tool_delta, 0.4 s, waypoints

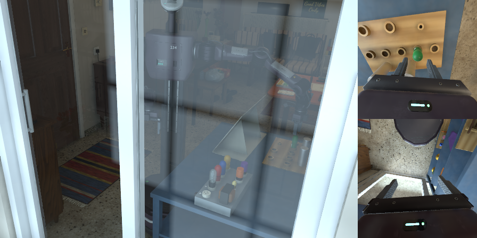R -142 834 1723, 0 100 0, 98 0 -20, 110. L 712 833 1770, 0 100 -1, 61 0 79, 51. Base. Camera 961, 1 40 91, 100 -3 0

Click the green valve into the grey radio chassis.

R500500500500500500500 L501500574500500500500 B500500500
